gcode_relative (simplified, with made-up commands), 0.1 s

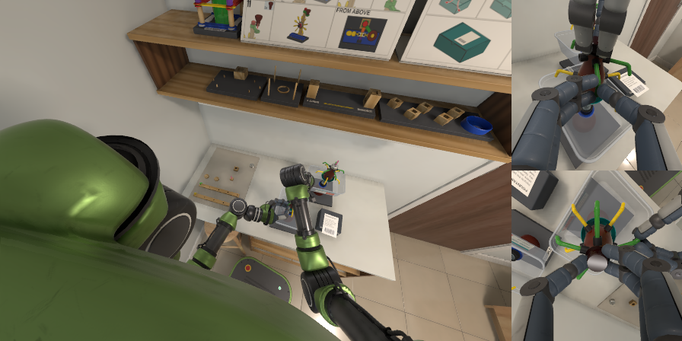R 484 26 295, 0 0 -100, -80 59 0, 15, tips 0 -17 144, 12 14 146, -12 15 146. L 424 54 266, 79 -48 -37, -50 -86 7, 0, tips 0 9 144, 12 -7 146, -12 -7 146. Base. Camera 93 35 1020, 48 26 -83, 48 -88 0

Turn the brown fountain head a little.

T1 G91 G1 X0.0 Y0.0 Z0.0 A0.0 B0.0 C0.0 S0.0
T2 G91 G1 X0.0 Y0.0 Z0.0 A0.0 B0.0 C0.0 S2.3
T2 M100 (thumb) 0.0 6.5 1.5
T2 M100 (index) 0.0 -5.4 1.4
T2 M100 (middle) 0.0 -5.2 1.2
